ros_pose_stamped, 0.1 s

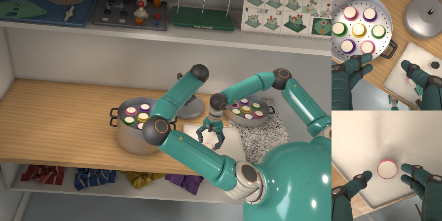R 432 66 51, 0 -1 -100, -81 -59 1, 54, tips 0 -36 146, 12 35 147, -12 35 147. L 526 199 239, 42 -1 -91, -2 -100 0, 53, tips 0 36 145, 12 -34 146, -12 -34 147. Base. Camera -405 895 1097, 65 -45 -61, -50 -86 10
right_pose: {position: {x: 0.4325, y: 0.0665, z: 0.0507}, orientation: {x: 0.891, y: -0.454, z: 0.002, w: 0.005}}
right_gripper: {position: 0.0540}
right_thumb: {thumb_x: 0.0000, thumb_y: -0.0364, thumb_z: 0.1459}
right_index: {index_x: 0.0115, index_y: 0.0347, index_z: 0.1469}
right_middle: {middle_x: -0.0115, middle_y: 0.0346, middle_z: 0.1467}
left_pose: {position: {x: 0.5262, y: 0.1989, z: 0.2387}, orientation: {x: 0.977, y: -0.011, z: 0.214, w: 0.001}}
left_gripper: {position: 0.0530}
left_thumb: {thumb_x: 0.0000, thumb_y: 0.0358, thumb_z: 0.1454}
left_index: {index_x: 0.0115, index_y: -0.0342, index_z: 0.1463}
left_middle: {middle_x: -0.0115, middle_y: -0.0343, middle_z: 0.1465}
base: {forward: 0.0000, left: 0.0000, turn_left: 0.000}

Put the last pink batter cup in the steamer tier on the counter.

right_pose: {position: {x: 0.4328, y: 0.0660, z: 0.0390}, orientation: {x: 0.891, y: -0.454, z: 0.002, w: 0.005}}
right_gripper: {position: 0.0545}
right_thumb: {thumb_x: 0.0000, thumb_y: -0.0367, thumb_z: 0.1459}
right_index: {index_x: 0.0115, index_y: 0.0349, index_z: 0.1469}
right_middle: {middle_x: -0.0115, middle_y: 0.0357, middle_z: 0.1467}
left_pose: {position: {x: 0.5263, y: 0.1989, z: 0.2386}, orientation: {x: 0.977, y: -0.011, z: 0.214, w: 0.001}}
left_thumb: {thumb_x: 0.0000, thumb_y: 0.0356, thumb_z: 0.1454}
left_index: {index_x: 0.0115, index_y: -0.0345, index_z: 0.1463}
left_middle: {middle_x: -0.0115, middle_y: -0.0347, middle_z: 0.1466}
base: {forward: 0.0000, left: -0.0001, turn_left: 0.000}
